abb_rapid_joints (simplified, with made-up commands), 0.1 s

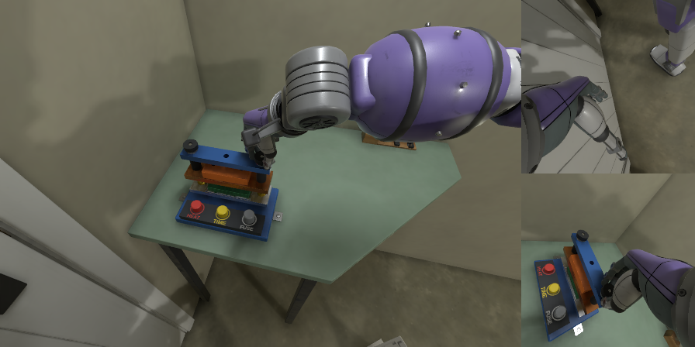R joints 111 47 -91 126 51 -73 69, 478 -81 971, 0 0 -100, 96 27 0, 22, tips 10 28 124, 24 62 124, 7 68 125, -10 43 56. L joints 2 14 -6 37 -1 -15 9, -34 331 403, -62 17 -77, -78 -7 62, 96, tips 15 12 123, 21 -106 124, 4 -106 125, -13 -107 122. Torso joints 430. Base. Head -12 50. Camera 162 -15 1308, 63 -13 -77, -21 -98 0
T_ROB_R: MoveAbsJ [111.5,47.1,-90.6,126.1,51.0,-73.2,69.2], v10, fine, tool0;
T_ROB_R: g_MoveTo 22.2;
T_ROB_R: Set_thumb [10.4,28.1,123.9];
T_ROB_R: Set_index [24.3,62.2,124.4];
T_ROB_R: Set_middle [7.4,68.4,125.4];
T_ROB_R: Set_ring [-9.8,42.7,55.8];
T_ROB_L: MoveAbsJ [2.1,13.6,-6.4,37.1,-1.0,-14.9,9.2], v10, fine, tool0;
T_ROB_L: g_MoveTo 96.0;
T_ROB_L: Set_thumb [15.1,12.0,123.1];
T_ROB_L: Set_index [21.1,-105.7,124.2];
T_ROB_L: Set_middle [4.0,-106.3,125.3];
T_ROB_L: Set_ring [-12.5,-106.9,121.6];
Set_torso [430.3];
Set_base [0.0,0.0,0.0];
Set_head [-11.9,50.0];

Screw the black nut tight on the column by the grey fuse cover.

T_ROB_R: MoveAbsJ [111.5,47.3,-90.6,125.9,50.8,-73.6,69.5], v30, fine, tool0;
T_ROB_R: g_MoveTo 24.4;
T_ROB_R: Set_thumb [10.5,26.7,123.9];
T_ROB_R: Set_index [24.3,64.1,124.4];
T_ROB_R: Set_middle [7.4,70.4,125.4];
T_ROB_R: Set_ring [-9.8,42.3,56.4];
T_ROB_L: MoveAbsJ [2.0,13.6,-6.3,37.2,-1.1,-14.9,9.2], v10, fine, tool0;
Set_base [0.0,0.1,0.0];
